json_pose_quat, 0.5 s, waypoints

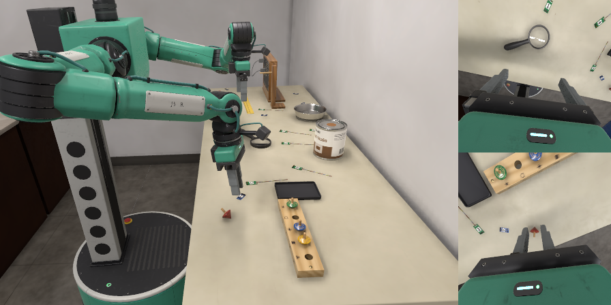R 425 -518 903, 13 -10 -99, -32 -95 6, 26. L 498 -58 1011, 0 0 -100, 0 -100 0, 110. Base. Camera 353 -1202 1344, 7 89 -45, 100 -9 -3
{"right": {"position": [0.425, -0.518, 0.903], "rotation": [0.040, 0.984, -0.158, 0.074], "gripper": 0.026}, "left": {"position": [0.498, -0.058, 1.011], "rotation": [0.001, -1.000, 0.000, 0.001], "gripper": 0.110}, "base": [0.000, 0.000, 0.000]}

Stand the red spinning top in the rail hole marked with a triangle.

{"right": {"position": [0.366, -0.488, 0.874], "rotation": [0.048, 0.948, -0.260, 0.177]}, "left": {"rotation": [0.001, -1.000, 0.000, 0.000]}, "base": [0.000, 0.000, -0.001]}
